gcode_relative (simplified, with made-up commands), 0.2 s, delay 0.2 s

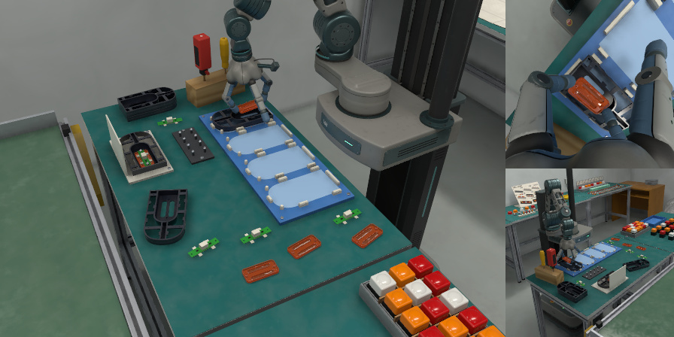R 291 -254 865, -13 1 -99, 99 -4 -13, 74, tips 0 -46 157, 116 0 145, 0 47 158, -116 0 145. Base. Camera 914 941 1675, -37 -69 -62, -88 47 -1

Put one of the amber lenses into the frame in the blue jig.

G91 G1 X0.4 Y0.8 Z-5.1 A0.0 B0.0 C0.0 S59.6
